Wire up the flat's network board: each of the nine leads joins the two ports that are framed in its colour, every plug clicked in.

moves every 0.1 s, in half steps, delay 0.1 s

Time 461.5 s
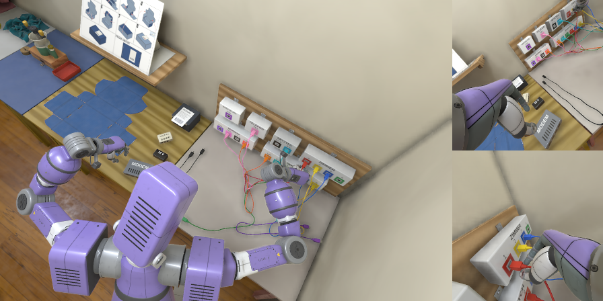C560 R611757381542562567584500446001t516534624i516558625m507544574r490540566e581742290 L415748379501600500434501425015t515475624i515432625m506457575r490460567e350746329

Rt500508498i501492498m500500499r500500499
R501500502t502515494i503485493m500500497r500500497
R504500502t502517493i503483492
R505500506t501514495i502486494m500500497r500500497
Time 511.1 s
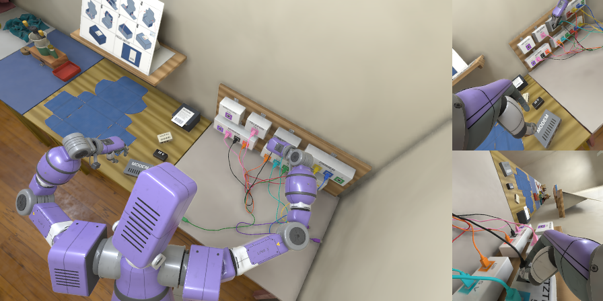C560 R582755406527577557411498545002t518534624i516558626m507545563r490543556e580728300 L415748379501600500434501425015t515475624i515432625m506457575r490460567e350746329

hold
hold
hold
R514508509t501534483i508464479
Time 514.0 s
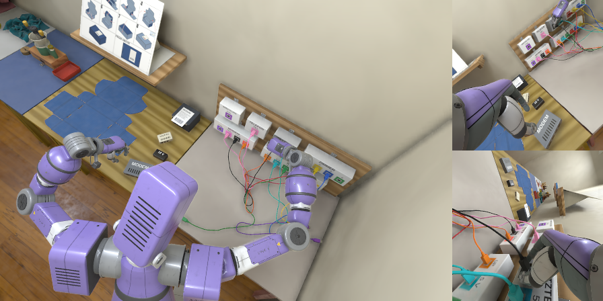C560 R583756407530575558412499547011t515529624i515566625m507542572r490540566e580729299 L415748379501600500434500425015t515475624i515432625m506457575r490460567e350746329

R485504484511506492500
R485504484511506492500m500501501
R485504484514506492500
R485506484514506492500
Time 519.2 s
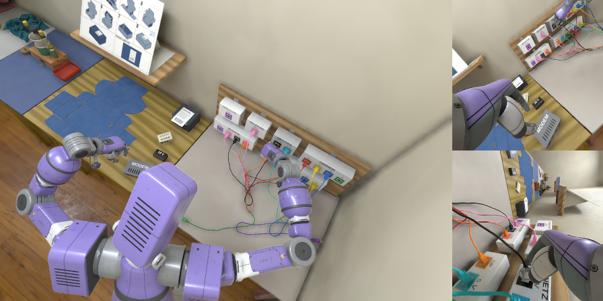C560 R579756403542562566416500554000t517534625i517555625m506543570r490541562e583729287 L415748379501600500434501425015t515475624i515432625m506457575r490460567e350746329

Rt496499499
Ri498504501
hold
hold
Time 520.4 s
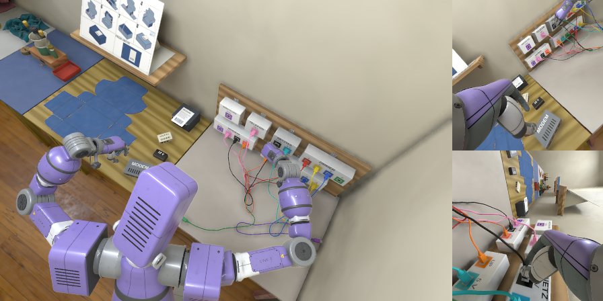C560 R579756403542562566416500554000t518539623i518554624m506544567r490541559e583729287 L415748379501600500434501425015t515475624i515432625m506457575r490460567e350746329

R511502512
R514502512t500518493m500501498r500501498
R514502512
hold
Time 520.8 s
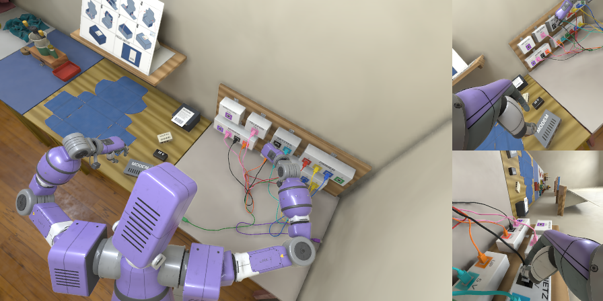C560 R579756403542562566416500554000t518539623i518554624m506544564r490542556e583729287 L415748379501600500434501425015t515475624i515432625m506457575r490460567e350746329

hold
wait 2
R516502515
R519502518
R520502517
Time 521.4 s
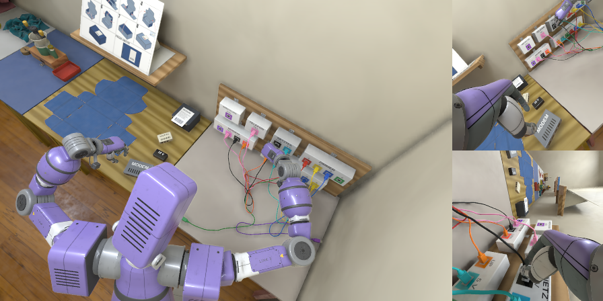C560 R580756403542562566415500553000t519539623i518554624m506545564r490543556e583729288 L415748379501600500434501425015t515475624i515432625m506457575r490460567e350746329

hold
R514500512
hold
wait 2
R509502508
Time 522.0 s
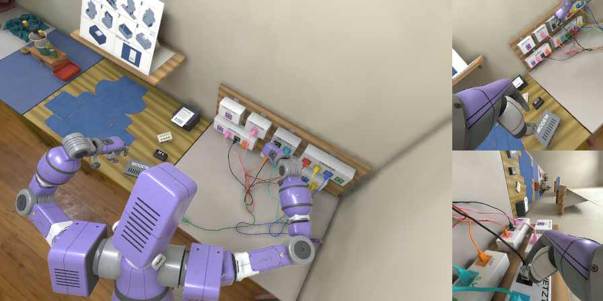C560 R580756404542562566415500553000t518539623i518555625m506545564r490543556e583730288 L415748379501600500434501425015t515475624i515432625m506457575r490460567e350746329

R504502505i502480491m500501499
R502502503t499511495i501487494m500500501r500499502
Rt498497499i499502499m500500503r500498506
Rt498488501i498512501m500499509r500497507
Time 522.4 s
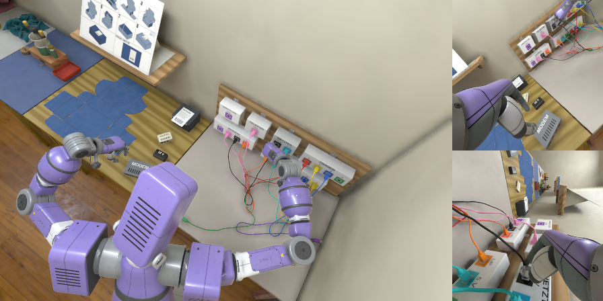C560 R580756404542562566416500554000t517538623i517555624m506545565r490541558e583729288 L415748379501600500434501425015t515475624i515432625m506457575r490460567e350746329

R504500505t497487501i497514501m500499508r500498507
Rt497488502i497516502r500500505
Rt499495501i499507501m500500502
Rt500499500i500501500m500500502
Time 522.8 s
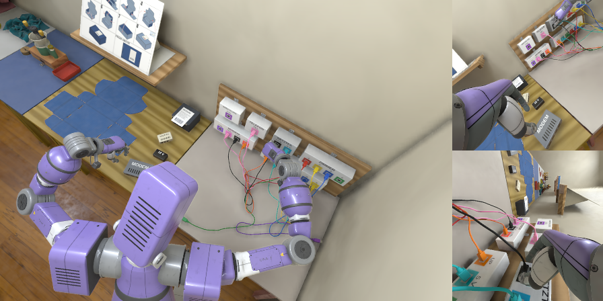C560 R581756404542562566416500554017t515525624i515570625m507544573r490540565e583730288 L415748379501600500434500425015t515475624i515432625m506457575r490460567e350746329

Ri500498500
Rt500501500
R499498498
R492488486
R482474473
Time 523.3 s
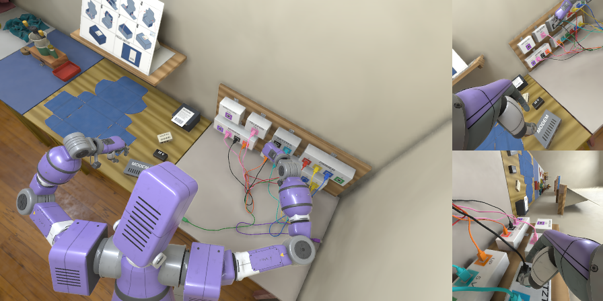C560 R580755403542562566416500554016t515525625i515569626m507544574r490540566e583729287 L415748379501600500434500425015t515475624i515432625m506457575r490460567e350746329

R471460454
R464452442
R463454440
R465458446
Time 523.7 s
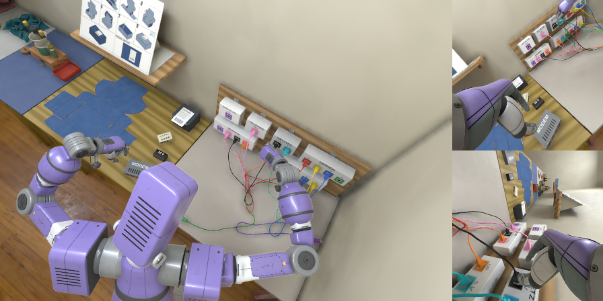C560 R573746392543561566416500554016t515525625i515569626m507544574r490540566e585727278 L415748379501600500434501425015t515475624i515432625m506457575r490460567e350746329

R473468460
R480478470
R490488483
R496496495
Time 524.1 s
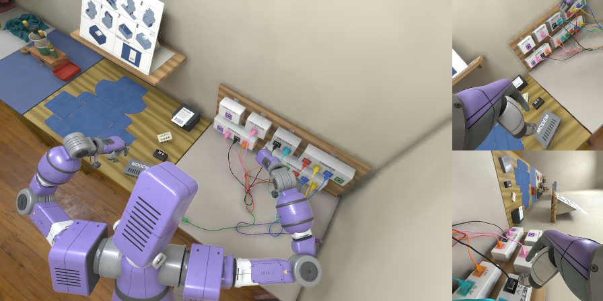C560 R569741386543561566416500554016t515525625i515569626m507544574r490540566e585725272 L415748379501600500434501425015t515475624i515432625m506457575r490460567e350746329

hold
hold
hold
B502504496
B505511490
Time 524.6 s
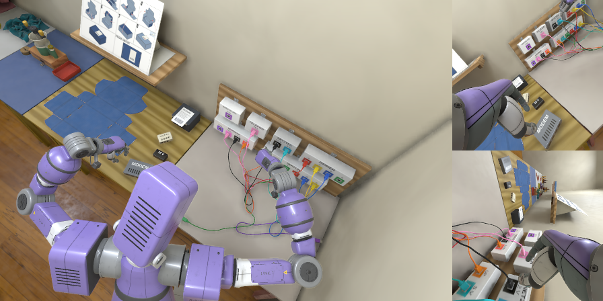C560 R569741386542562566416500554016t515525625i515569626m507544574r490540566e584725272 L415748379501600500434501425015t515475624i515432625m506457575r490460567e350746330

B509520482
B512527477
B514531473
B515532471
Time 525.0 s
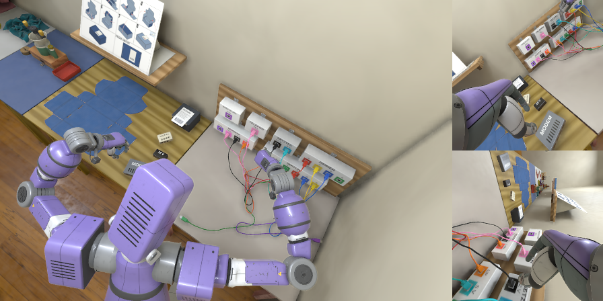C560 R567741385546562564419500558016t515525625i515569626m507544574r490540566e576725270 L413748386501600500430500429015t515475624i515432625m506457575r490460567e345746342

B515532470
B513530473
B511525478
B508517484
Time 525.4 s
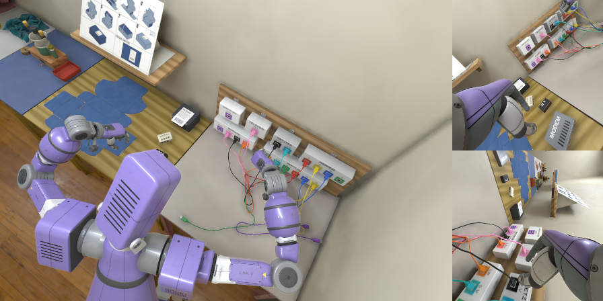C560 R565741383551562560424500565016t515525625i515569626m507544574r490540566e565725268 L412748397501600500424500435015t515475624i515432625m506457575r490460567e341746357

B504509491
hold
hold
hold
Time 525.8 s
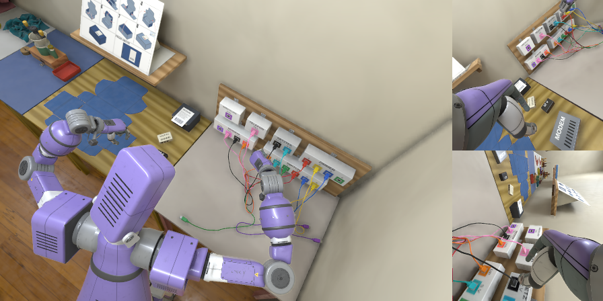C560 R564741382552562559425500567016t515525625i515569626m507544574r490540566e562725268 L412748400501600500423500437015t515475624i515432625m506457575r490460567e340746360

R500500500
hold
hold
R502496499
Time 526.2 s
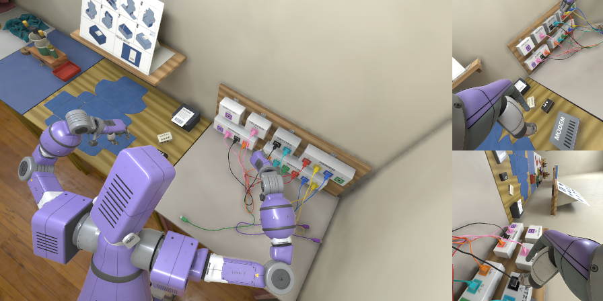C560 R565741382552562559425500566016t515525625i515569626m507544574r490540566e563725268 L412748400501600500423501437015t515475624i515432625m506457575r490460567e340746360

R505480496500502500500
R510460490498504501500
R523452478495516504500
R538456467495528506500
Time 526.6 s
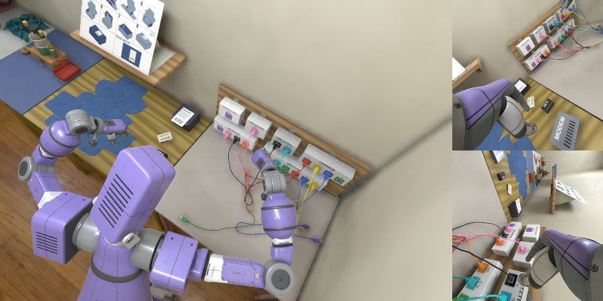C560 R567734380554563555429500570016t515525625i515569626m507544574r490540566e563725268 L412748400501600500423501437015t515475624i515432625m506457575r490460567e340746360

R549466456493536508500
R558478447492538509500
R566490441494536509500
R572502436494536509500
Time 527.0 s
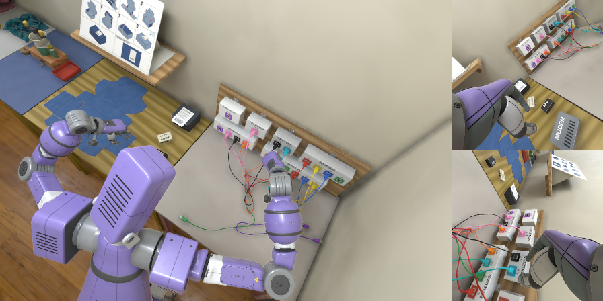C560 R579729369562569538449500586016t515525625i515569626m507544574r490540566e562724264 L412748400501600500423501437015t515475624i515432625m506457575r490460567e340746360

R575516434494536509500
R575526434494534509500
R574538435497532510500
R572546436497532510500
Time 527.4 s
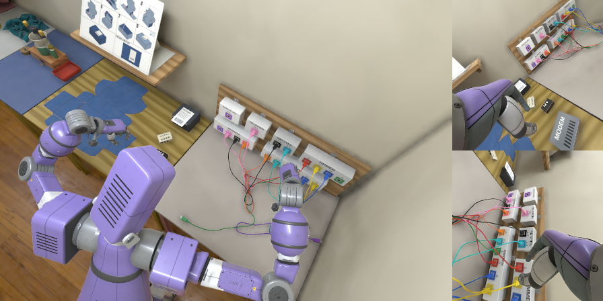C560 R595735354564574520471500596016t515525625i515569626m507544574r490540566e559723255 L412748400501600500423501437015t515475624i515432625m506457575r490460567e340746360

R567556440497530510500e488506464
R565566444497530510500
R557572450499528508500
R552578453499524506500
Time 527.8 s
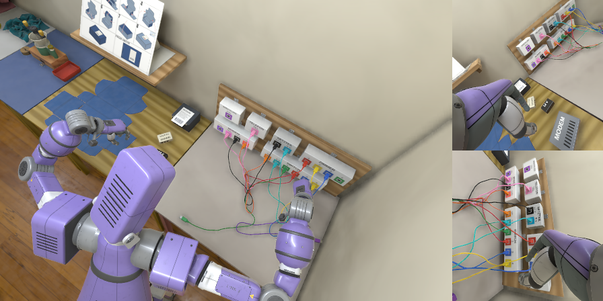C560 R607746343562578507490500599016t515525625i515569626m507544574r490540566e557724250 L412748400501600500423501437015t515475624i515432625m506457575r490460567e340746360

R548588457498518504500
R541594462500510503500
R536600468
R530602473500502500500
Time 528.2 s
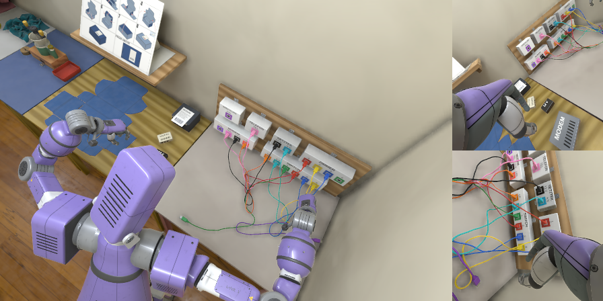C560 R617767334560580500501500600016t515525625i515569626m507544574r490540566e555723245 L412748400501600500423501437015t515475624i515432625m506457575r490460567e340746360

R522604479e501508502
R515604484e507510512
R512596489e509514516
R506582495
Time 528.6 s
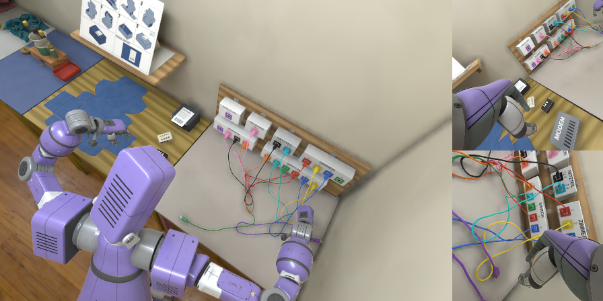C560 R621788330560580499501500600016t515525625i515569626m507544574r490540566e556725247 L412748400501600500423501437015t515475624i515432625m506457575r490460567e340746360

R503566498
R500550497
R500526500
hold
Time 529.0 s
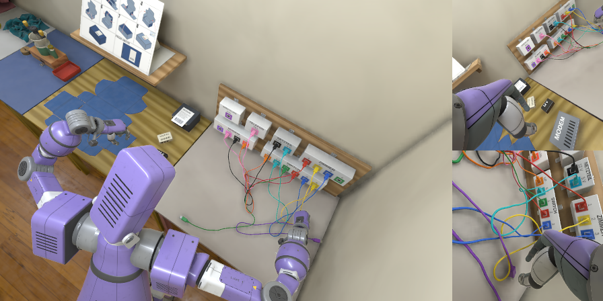C560 R621799329560580499501500600016t515525625i515569626m507544574r490540566e558726250 L412748400501600500423500437015t515475624i515432625m506457575r490460567e340746360

R500500500
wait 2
R513504500500502510500
R527510500501504522500
R533520500500506530500
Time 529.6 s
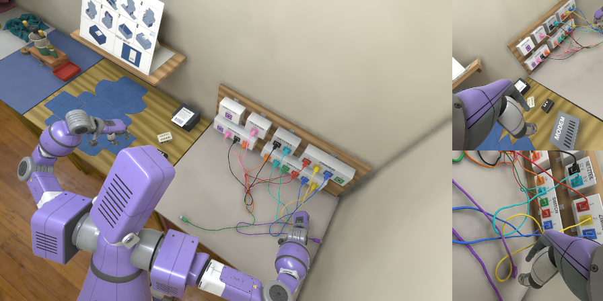C560 R623799329556583499502500600016t515525625i515569626m507544574r490540566e559726253 L412748399501600500423501437015t515475624i515432625m506457575r490460567e340746360

R531524502501504532500
R521526504502502523500
R510528503503500510500
R500528500
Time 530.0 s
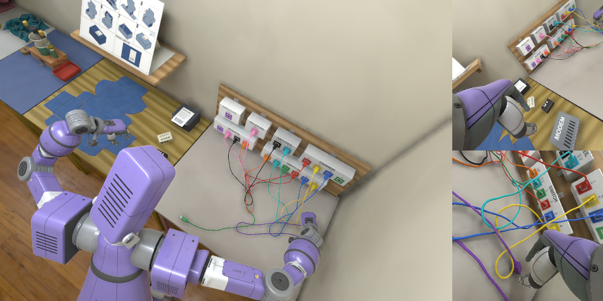C560 R627805330540592498505500600016t515525625i515569626m507544574r490540566e561729261 L412748400501600500423501437015t515475624i515432625m506457575r490460567e340746360

R497520500
R497510500
hold
R498500501
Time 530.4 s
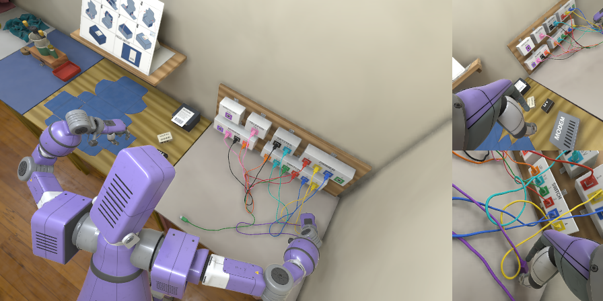C560 R627808330540592498505500600016t515525625i515569626m507544574r490540566e561729262 L412748400501600500423501437015t515475624i515432625m506457575r490460567e340746360

hold
hold
R500504500
R500508500t500503500i500496500
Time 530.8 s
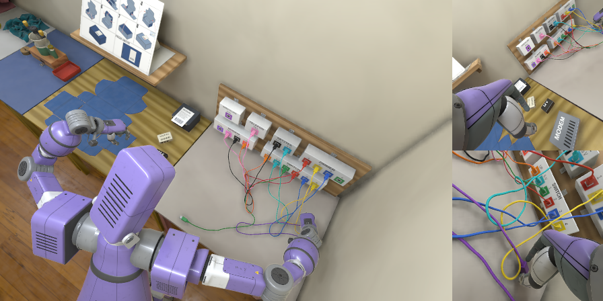C560 R627808330540592498505500600016t515525625i515569626m507544574r490540566e561729262 L412748400501600500423501437015t515475624i515432625m506457575r490460567e340746360

Rt500505500i500494500
Rt500505500i500494500
Rt500505500i501493500
Rt500505500i501493500
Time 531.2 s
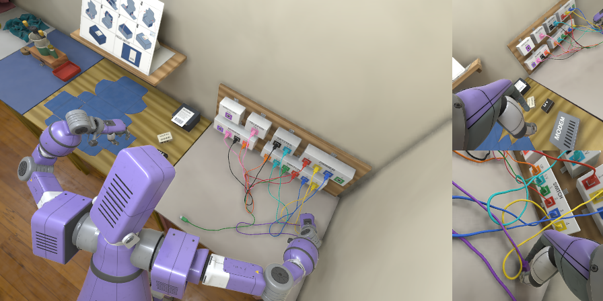C560 R627809330540592498505500600010t515529625i515564626m507544574r490540566e562730262 L412748400501600500423501437015t515475624i515432625m506457575r490460567e340746360

Rt500505500i501493500
Rt500503499i500495499
Rt501511497i502488496m500500498r500500498
Rt501517495i503482494m500500497r500500497
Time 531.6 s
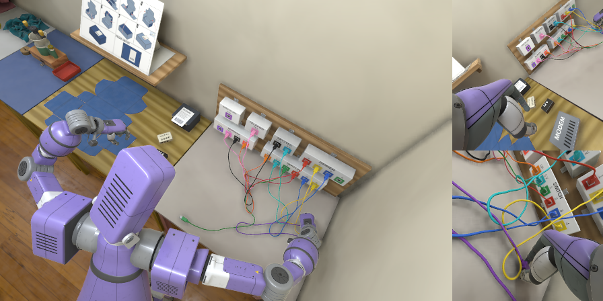C560 R627809330540592498505500600005t515531625i516559626m507544574r490540566e562730262 L412748400501600500423501437015t515475624i515432625m506457575r490460567e340746360

Rt502520494i504481493m500500497r500500497
Rt502519494i503481493m500500497r500500497
Rm500500497r500500497
Rm500500497r500500497
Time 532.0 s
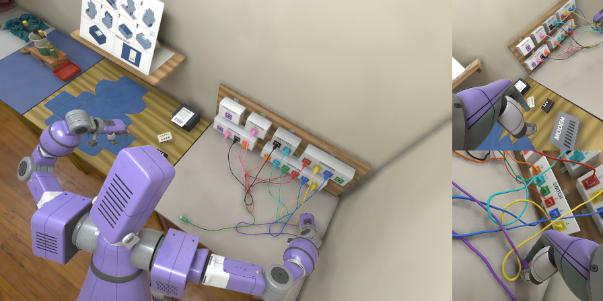C560 R627809330540592498505500600003t514533625i516558626m507544570r490540562e562730262 L412748400501600500423501437015t515475624i515432625m506457575r490460567e340746360

hold
Rm500500497r500501497
hold
hold
R500494500m500500497r500501498
